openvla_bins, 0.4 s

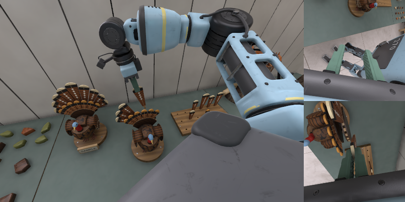R -63 -53 478, 22 69 69, -27 -64 72, 5. L -356 169 72, 54 23 81, 84 -20 -50, 37. Base. Head -40 42. Camera 584, 0 -75 -66

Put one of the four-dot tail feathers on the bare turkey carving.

104 140 106 128 133 122 0 128 128 128 128 128 128 87 128 128 128 128 128
